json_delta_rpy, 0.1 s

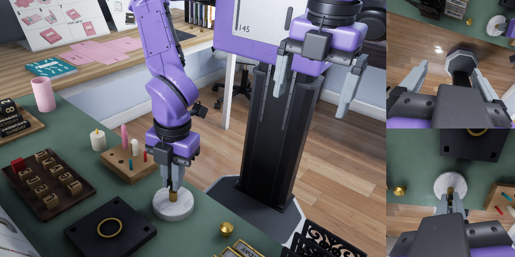R 557 45 72, 0 0 -100, 21 -98 0, 12. L 442 243 291, 0 0 -100, 0 -100 0, 94. Base. Camera 925 370 528, -67 -50 -55, -61 79 3

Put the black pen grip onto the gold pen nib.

{"right": {"position": {"x": 0.0, "y": 0.1, "z": -2.3}, "grip": 0.00}}
